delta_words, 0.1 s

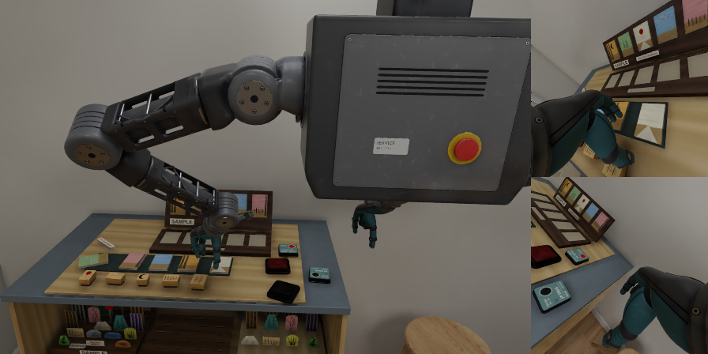R 307 529 1003, 0 100 -1, -30 1 95, 53, tips 15 0 124, 15 93 125, 6 44 74, -10 40 66. L -157 583 949, -2 100 0, 66 1 -75, 65, tips 15 -7 124, 24 -86 125, 6 -87 125, -10 -40 66. Base. Camera 652, 1 33 95, 100 -2 0

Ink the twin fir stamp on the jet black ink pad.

R right 0 open 1t500500500i500500500m500501500r500500500 L left 6 near 11 cw 10 close 1t500499500i500500500m500500500r500500500 B500500500
